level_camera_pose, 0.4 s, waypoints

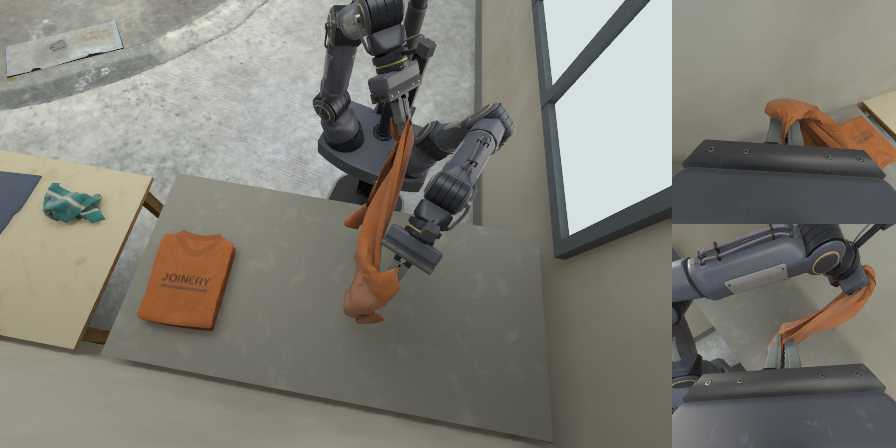R 170 558 454, 33 74 -58, -69 -23 -68, 3. L 124 646 128, -50 47 -73, -83 0 56, 4. Base. Camera 2069, 4 92 38, 100 -4 0
R542639363533574442431477432003 L531662282450547427417500556004 B500500500

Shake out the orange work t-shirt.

R543639363533574442431477432000 L532662282450547427417500556000 B478588499
